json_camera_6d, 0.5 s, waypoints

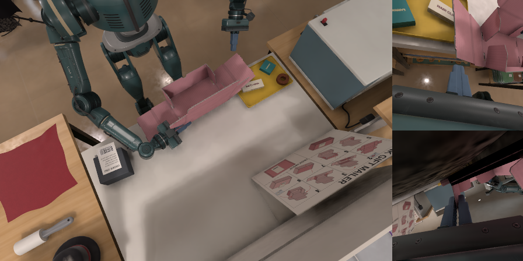R -37 -34 979, 77 -56 32, -61 -79 7, 6. L 169 -375 1045, 0 87 49, -92 18 -34, 0. Base. Camera 1826, -4 -31 -95
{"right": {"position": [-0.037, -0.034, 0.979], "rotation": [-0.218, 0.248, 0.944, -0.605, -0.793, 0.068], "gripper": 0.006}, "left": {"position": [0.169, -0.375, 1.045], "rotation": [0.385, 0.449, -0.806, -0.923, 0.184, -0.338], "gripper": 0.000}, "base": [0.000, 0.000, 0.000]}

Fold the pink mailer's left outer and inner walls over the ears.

{"right": {"position": [-0.038, -0.032, 0.983], "rotation": [-0.228, 0.251, 0.941, -0.604, -0.795, 0.065], "gripper": 0.000}, "left": {"position": [0.169, -0.350, 1.057], "rotation": [0.385, 0.450, -0.806, -0.923, 0.184, -0.338], "gripper": 0.000}, "base": [0.000, 0.000, 0.000]}
